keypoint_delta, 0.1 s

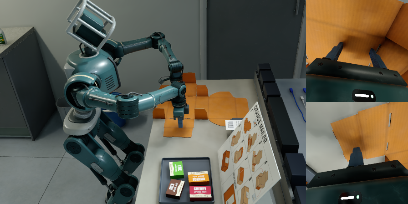R 51 964 1308, 2 100 4, 16 -4 99, 0. L 52 987 1571, 1 100 0, 16 0 99, 80. Base. Camera 1001, -5 53 85, 100 9 0

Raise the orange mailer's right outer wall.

R484508455497499489498501497 L501513501497500494499499503 B500500500
